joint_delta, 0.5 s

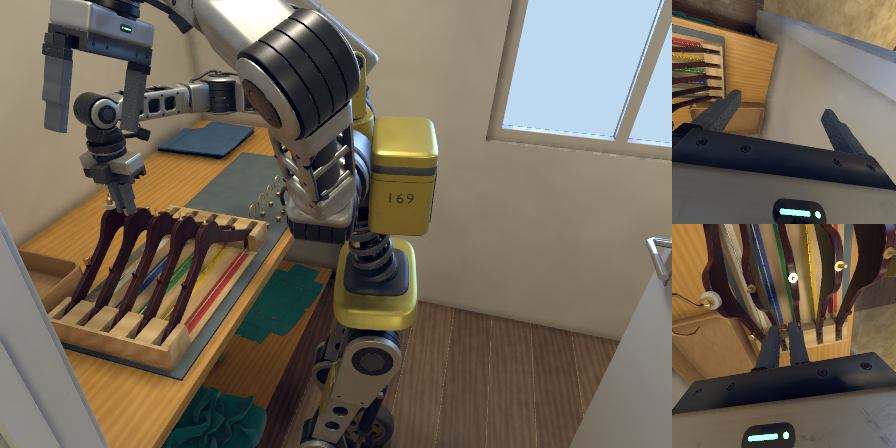R joints 90 8 -81 70 87 -99 -17, 498 -3 638, -1 0 -100, -98 19 1, 13. L joints 4 143 39 99 129 -110 21, 302 305 958, 19 35 -92, 12 92 37, 110. Torso joints 466. Base. Camera -26 798 1166, 8 -83 -56, -99 -10 0

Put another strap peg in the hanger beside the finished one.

R437337467217433592378487 L500500500500501500500500 B500500500
